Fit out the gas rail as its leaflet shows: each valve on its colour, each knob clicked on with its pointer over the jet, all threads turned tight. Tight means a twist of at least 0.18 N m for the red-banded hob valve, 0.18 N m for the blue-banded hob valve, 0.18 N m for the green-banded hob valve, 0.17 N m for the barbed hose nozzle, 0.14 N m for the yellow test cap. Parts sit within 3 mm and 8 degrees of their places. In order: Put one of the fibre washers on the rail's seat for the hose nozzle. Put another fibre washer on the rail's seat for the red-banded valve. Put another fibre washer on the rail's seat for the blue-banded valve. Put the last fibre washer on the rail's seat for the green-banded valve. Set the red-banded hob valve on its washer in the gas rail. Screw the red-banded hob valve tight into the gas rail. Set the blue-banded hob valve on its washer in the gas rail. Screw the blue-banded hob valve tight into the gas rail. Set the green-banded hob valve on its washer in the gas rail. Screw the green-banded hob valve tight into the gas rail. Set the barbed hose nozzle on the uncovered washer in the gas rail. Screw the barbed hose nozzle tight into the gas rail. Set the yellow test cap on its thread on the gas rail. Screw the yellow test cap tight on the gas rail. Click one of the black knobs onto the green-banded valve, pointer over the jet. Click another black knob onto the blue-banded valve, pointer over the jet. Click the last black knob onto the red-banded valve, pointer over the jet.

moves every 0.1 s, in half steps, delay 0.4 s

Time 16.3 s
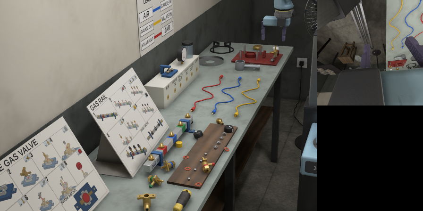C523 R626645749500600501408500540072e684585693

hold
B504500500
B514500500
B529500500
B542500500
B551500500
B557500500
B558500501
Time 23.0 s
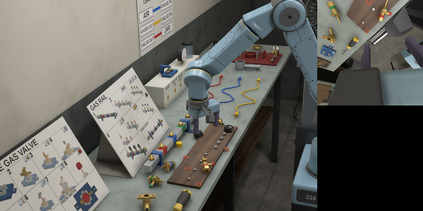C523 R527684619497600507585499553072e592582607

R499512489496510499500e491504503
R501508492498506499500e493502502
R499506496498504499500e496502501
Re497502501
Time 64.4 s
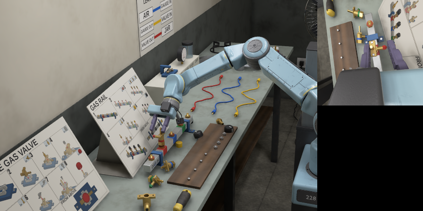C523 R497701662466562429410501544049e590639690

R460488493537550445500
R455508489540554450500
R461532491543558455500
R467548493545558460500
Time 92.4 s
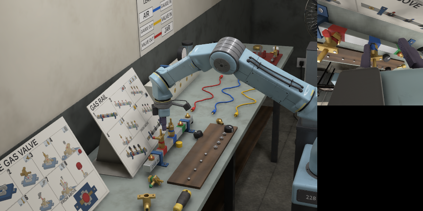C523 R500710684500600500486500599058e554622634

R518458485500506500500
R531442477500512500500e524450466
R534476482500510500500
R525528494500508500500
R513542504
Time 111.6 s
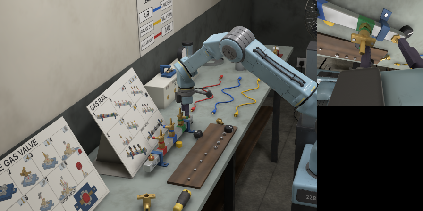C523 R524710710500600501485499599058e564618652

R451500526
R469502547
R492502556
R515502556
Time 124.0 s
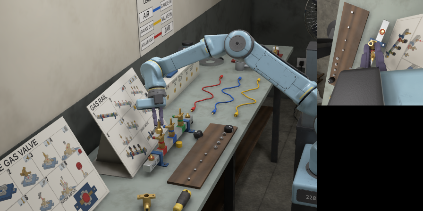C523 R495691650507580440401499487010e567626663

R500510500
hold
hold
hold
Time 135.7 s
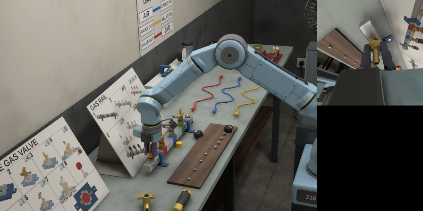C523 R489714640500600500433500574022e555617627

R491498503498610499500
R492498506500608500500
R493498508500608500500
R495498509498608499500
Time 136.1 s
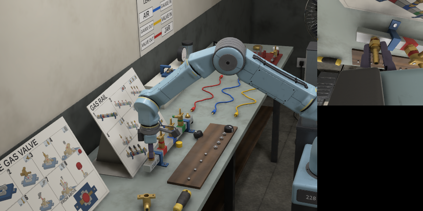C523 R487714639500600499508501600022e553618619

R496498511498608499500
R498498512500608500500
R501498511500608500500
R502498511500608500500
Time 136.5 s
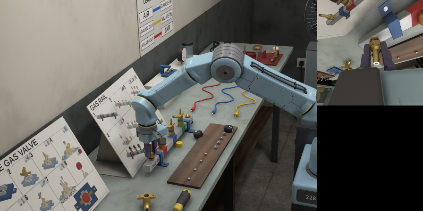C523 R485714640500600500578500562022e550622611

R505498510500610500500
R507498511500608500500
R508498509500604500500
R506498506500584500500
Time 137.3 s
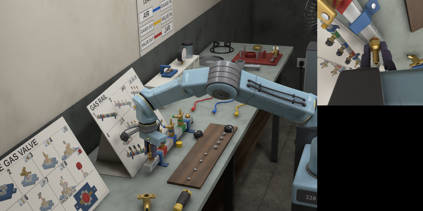C523 R486715644500600500558501419022e546630598

hold
hold
hold
hold
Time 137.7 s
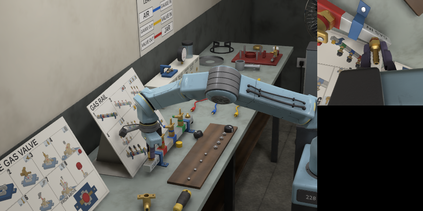C523 R486715644500600501532501405022e545632595

R502496501
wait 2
R497496501500476500510
R495496503500450500500
R492498499500422500500
R489502494500404500500
R491500490500394500500
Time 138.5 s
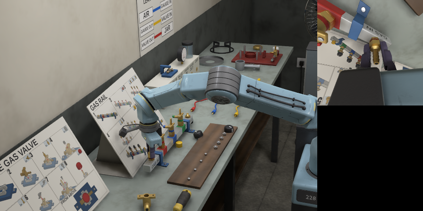C523 R486715644500600501534501406022e545632595

R494500487500390500500
R496500486500390500500
R500500487502394501500
R502500488502392501500
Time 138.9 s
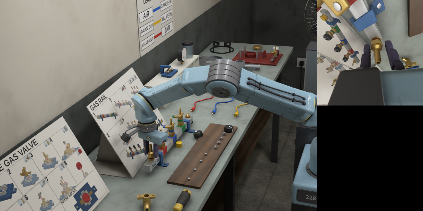C523 R484714644499600500582501443032e546629600

R506500487500390500500
R508500490500392500500
R510500491500394500500
R511500491500392500500
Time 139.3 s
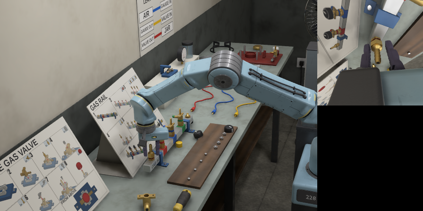C523 R484714641499600500598501521032e548625607

R513500494502392501500
R513500498502394501500
R513498500500394500500
R513500504500392500500
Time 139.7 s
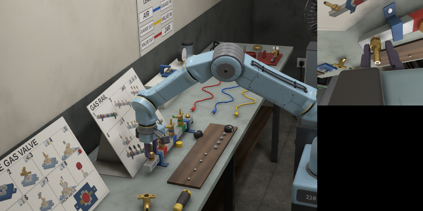C523 R486714639500600499542501591032e551620615

R513500504500392500500
R512500508502392501500
R511500512502392501500
R509500511500392500500
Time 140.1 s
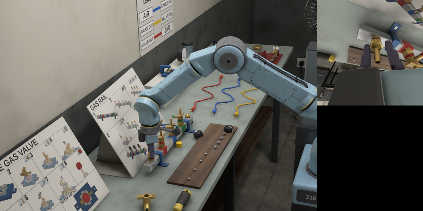C523 R488714638500600499473501596032e553617621

R504500512500392500500
R502500513500392500500
R499500515500394500500
R496500513500392500500
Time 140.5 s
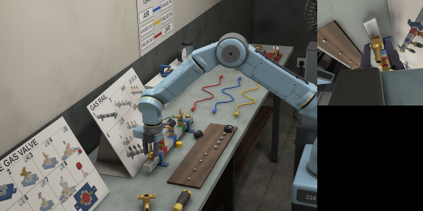C523 R491714640501600500412500547032e556616629

R492500510500394500500
R492502506500414500500
R493500502500442500468e501512523
R498500499500490500500
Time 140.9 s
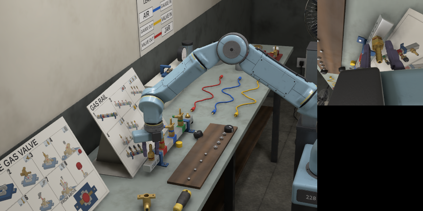C523 R491714643500600500405500467032e558617637

R501500496500538500500
R504502493500574500500
R506502494500598500500
R506502494501610498500
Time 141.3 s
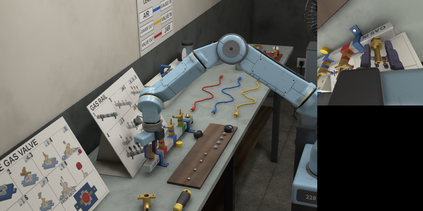C523 R489714644500600501434500425025e559620644

R504502493499612497500
R503502492498612499500
R500502494501610498500
R498500493501612498500
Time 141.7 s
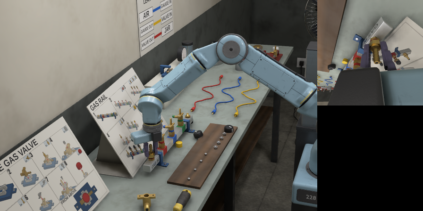C523 R490714642500600500402500480022e558618638

R497500495501612498500
R495500496501612498500
R494500498499612497500
R494500500498612499500
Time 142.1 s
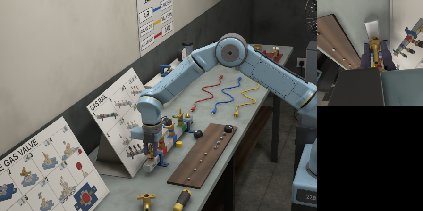C523 R489714640500600500413500549022e556617632

R494500500498610499500
R493500502499612497500
R494500504499612497500
R494500506498610499500
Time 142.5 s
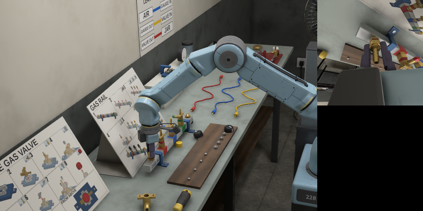C523 R488714639500600499477500597022e554617623

R496500507498612499500
R497500509498612499500
R499500510498610499500
R501500511498610499500
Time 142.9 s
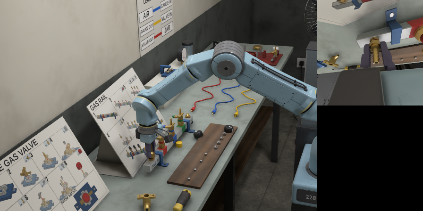C523 R486714639500600500554500584022e551620615

R501500509498610499500
R503500509500610500500
R505500510499614502500
R508500509499614502500
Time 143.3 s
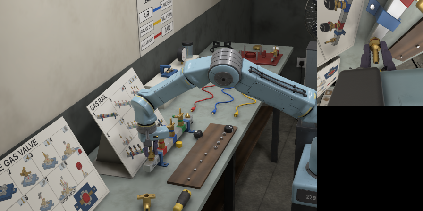C523 R484714641500600500598500518022e549623608

R508500507500606500500
R507500504500586500500
R505500504500564500500
R504500501500536500500
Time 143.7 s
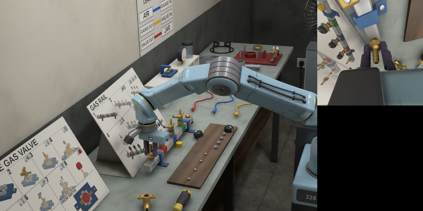C523 R485714644500600500580501440022e546628601

hold
R500500500
hold
hold
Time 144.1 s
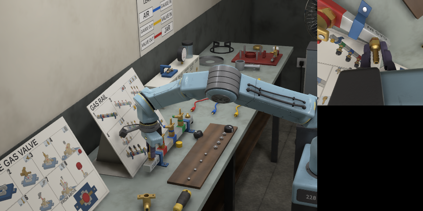C523 R487714644500600501535501406022e545632596

hold
hold
R500502500
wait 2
R496502501500478500511
R493502502500450500500
R489502501500422500500
R489500494500404500500
R491498490499396502500
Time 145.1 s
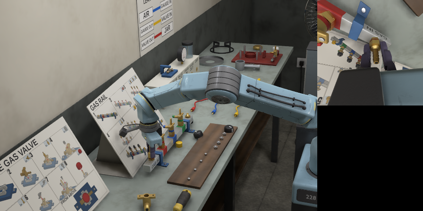C523 R487714644500600501533501405022e545632595

R493500489500390500500
R498498489502392501500
R499500485500392500500
R503500486500392500500
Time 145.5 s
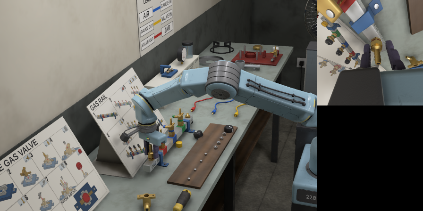C523 R485715644500600500576500435033e546629600

R504500489500392500500
R508500490500394500500
R510500491502392501500
R513500492502394501500
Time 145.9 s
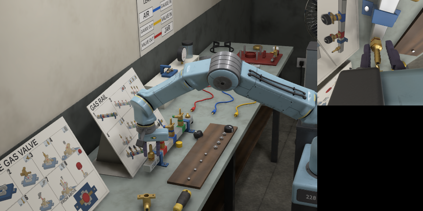C523 R484715641499600500599501511033e548625607

R513498494500392500500
R513500498500392500500
R515500501500394500500
R514500503502392501500e515490543
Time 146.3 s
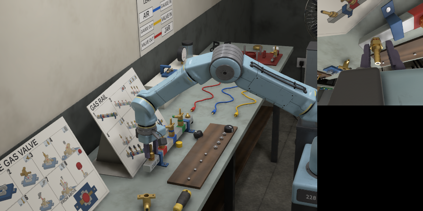C523 R485715639500600499560501580033e550621613

R513502506500390500500
R511500510500392500500
R509498510500394500500
R507500511500394500500
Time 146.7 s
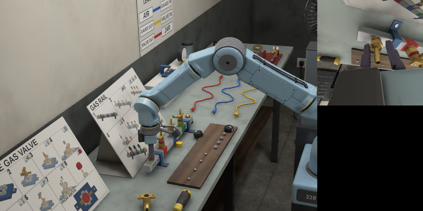C523 R488715638500600499483501599033e553617621

R504502512500392500500
R504500514500390500500
R499500515500392500500
R496500513500394500500
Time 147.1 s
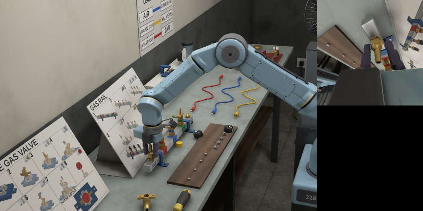C523 R490714640501600500416501555033e556616630

R492502510500396500500
R492500506500414500500
R492500504500440500467
R498500499500490500500
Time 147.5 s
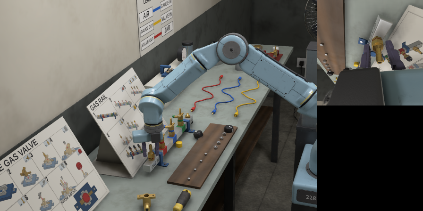C523 R491714643501600500403501477033e558618638

R501502496500538500500
R506500496500574500500
R506500494500598500500
R504500493500610500500
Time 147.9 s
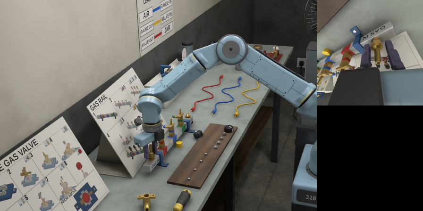C523 R489715644500600501436501423025e558620643

R504500493500612500500
R503500492500612500500
R501500492500612500500
R498500493500612500500
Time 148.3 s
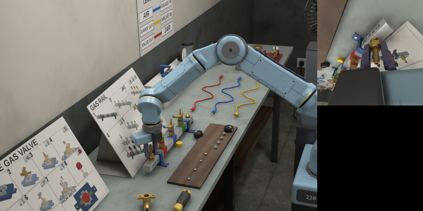C523 R490715643500600500408501460022e558619639

R496500494500612500500
R495500496500612500500e489502469
R495500496498610499500
R492500499498614499500
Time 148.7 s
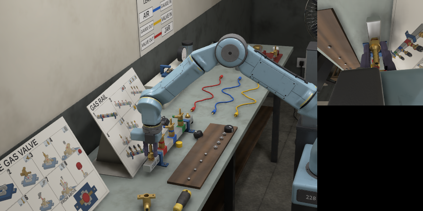C523 R490715640500600500408500540022e556617631

R494500500499612497500
R493500502499612497500
R492500504498612499500
R494500506498612499500
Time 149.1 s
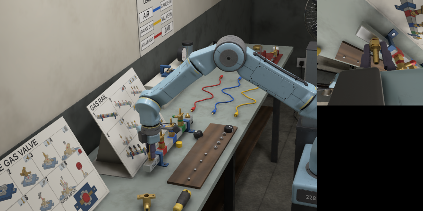C523 R488715639500600499466500594022e554617624

R495500509498612499500
R497500509498610499500
R497500509498610499500
R499500510498610499500
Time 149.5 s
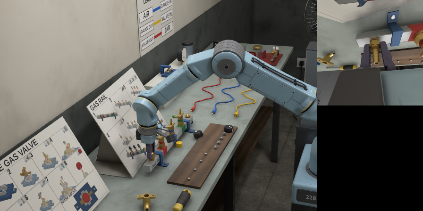C523 R486715639499600500545501589022e551620616

R501500511500610500500
R503500509500610500500
R505500510500610500500
R508500509500606500500
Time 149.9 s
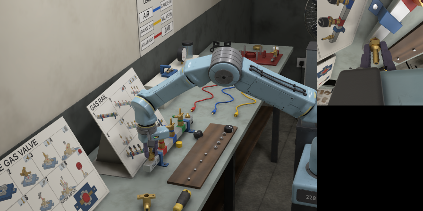C523 R485715641499600500596501527022e549623609

R508500507500604500500
R507500504500584500500
R505500504500560500500
R504500501500534500500
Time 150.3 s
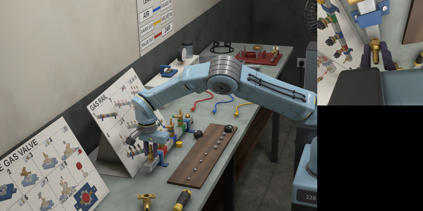C523 R485715643499600500585501448022e547628602

hold
hold
R497500501500476500510
R493500502500450500500
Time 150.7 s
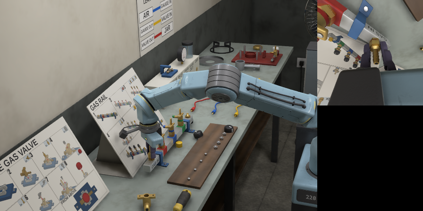C523 R486715644500600501535501406022e545632596

R491500501500424500500
R488500498500402500500
R489500494500392500500
R490500492500388500500
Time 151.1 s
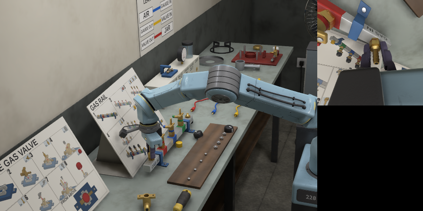C523 R486715644500600501539501408022e545631596

R494498487500390500500
R499498485500394500500
R503500486500392500500
R506500487500390500500
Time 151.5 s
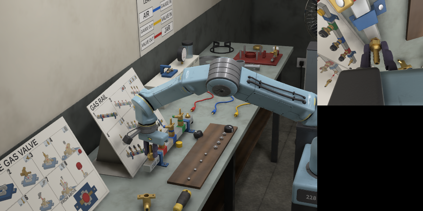C523 R485715644500600500587500451027e546628602

R508500488500392500500
R508500490502394501500
R511500493500392500500
R512500496500392500500
